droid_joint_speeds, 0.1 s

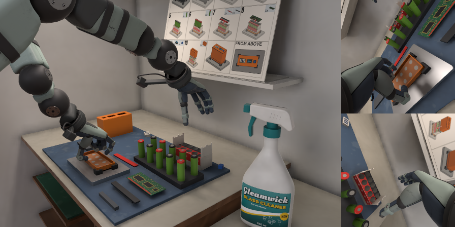R joints 134 -1 21 74 18 -17 -27, 672 -103 153, 12 -18 -97, 93 35 5, 81, tips 13 -10 103, 18 89 104, 3 90 105, -11 90 102. L joints 139 -8 44 122 48 8 29, 447 54 37, -2 12 -99, -100 -6 1, 31, tips 12 -9 91, 13 -70 92, 5 -37 62, -8 -34 55. Torso joints 711. Base. Camera 192 -672 378, 55 79 -28, 81 -58 -2

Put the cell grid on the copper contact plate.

[-0.36, 0.22, 0.88, -0.43, 0.85, 0.10, -0.38, 0.00, 0.000, 0.000, 0.000, 0.000, 0.000, 0.000, 0.000, 0.000, 0.000, 0.000, 0.000, 0.000, 0.01, 0.00, 0.01, 0.00, 0.00, -0.01, 0.00, 0.61, 0.000, 0.000, 0.000, 0.000, 0.000, 0.000, 0.000, 0.000, 0.000, 0.000, 0.000, 0.000, -0.003, 0.000, 0.000, 0.00]
